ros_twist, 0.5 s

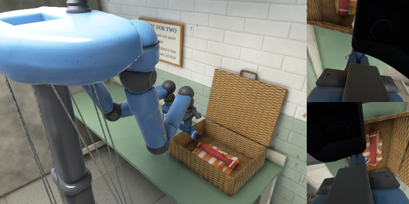R 512 -91 1034, 14 0 -99, 99 -3 14, 6. L 517 29 1028, 14 -1 -99, -99 3 -14, 15. Base. Camera -357 -755 1772, 60 65 -47, 72 -69 -3

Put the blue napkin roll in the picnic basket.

right_twist: {linear: {x: 0.000, y: 0.000, z: 0.000}, angular: {x: 0.00, y: 0.00, z: 0.00}}
right_gripper: {position: 0.007}
left_twist: {linear: {x: 0.000, y: 0.000, z: 0.000}, angular: {x: 0.00, y: 0.00, z: 0.00}}
left_gripper: {position: 0.014}
cmd_vel: {linear: {x: 0.002, y: -0.017}, angular: {z: 0.000}}
